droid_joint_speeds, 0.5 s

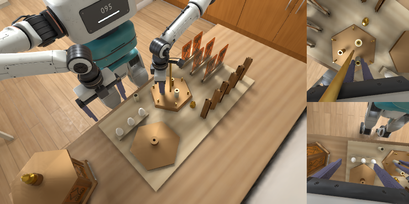R joints 126 51 -120 123 -72 78 -116, 370 -213 212, 0 0 -100, 0 100 0, 128. L joints 92 23 -107 110 86 -74 -50, 377 58 79, 0 0 -100, 68 -73 0, 24. Torso joints 369. Base. Camera 763 -265 781, -43 29 -85, 66 75 -8

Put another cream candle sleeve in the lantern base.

[0.00, 0.00, 0.00, 0.00, 0.00, 0.00, 0.00, 0.00, 0.00, 0.00, 0.00, 0.00, 0.00, 0.00, 0.00, 0.69, 0.000, 0.000, 0.000, 0.000]
